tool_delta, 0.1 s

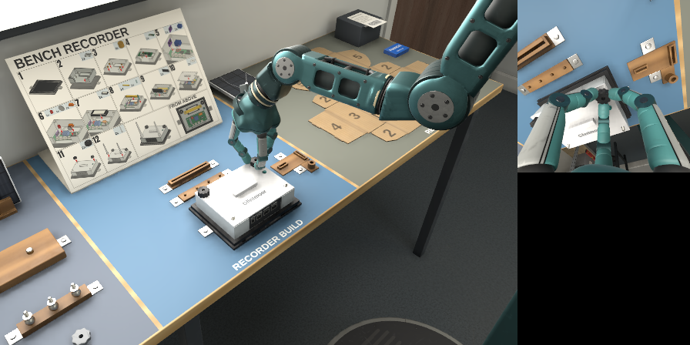R -1 618 767, 1 100 -1, 97 -1 -25, 17, tips 0 -18 153, 15 8 153, -13 7 152. Base. Camera 1486, 0 65 76, 100 -1 0

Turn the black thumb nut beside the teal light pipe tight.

R500499499501501502485t500513494i485488491m513490492 B500500500
